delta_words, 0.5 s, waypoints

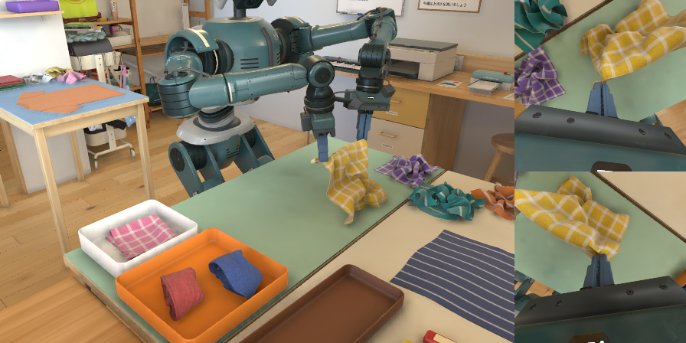R 155 412 964, 12 99 7, 3 7 -100, 3. L 278 412 1099, -7 99 -12, -99 -8 -10, 2. Base. Camera 565, 0 42 91, 100 1 0

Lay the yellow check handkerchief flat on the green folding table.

R left 27 down 27 away 25 tipleft 1 open 1 L left 26 down 27 away 25 tipaway 0 open 1 B500500500
